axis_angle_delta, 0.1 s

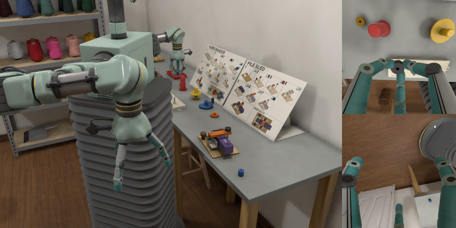R 325 -484 291, 0 0 -100, 0 100 0, 142, tips 0 -82 147, 71 41 147, -71 41 147. L 16 652 146, -1 1 -100, 97 -23 -1, 17, tips 0 16 145, 15 -9 145, -16 -5 145. Base. Camera 648 -1017 732, -34 83 -44, 93 37 -3

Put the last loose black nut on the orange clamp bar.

right position: 0.0 0.0 0.0; rotation: 0.98 0.17 0.05 0.1
left position: 5.9 -5.8 0.0; rotation: -0.04 -0.05 1.00 9.3; gripper: 0.1; thumb: 0.0 -1.3 -0.6; index: -1.7 1.1 -1.0; middle: 1.9 0.5 -1.0
